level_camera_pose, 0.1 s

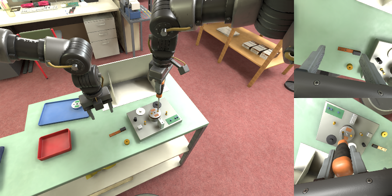R 53 412 415, 0 100 0, -47 1 -88, 29. L -198 517 361, 0 100 0, 89 0 46, 72. Base. Camera 649, 0 76 66, 100 0 0
R513603354500600500453501412029 L451629340500600500589500546072 B500500500

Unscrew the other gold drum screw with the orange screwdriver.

R513604354500600500420500440000
